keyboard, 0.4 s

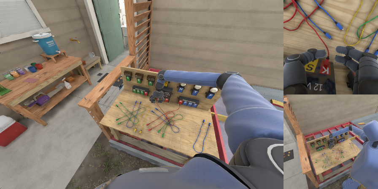R 161 821 675, -1 100 6, -99 -2 13, 24, tips 0 -24 159, 15 23 160, -15 22 160. Camera 914, 0 72 69, 100 0 0

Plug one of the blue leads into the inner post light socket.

> d9 f8 s49 k1 q34
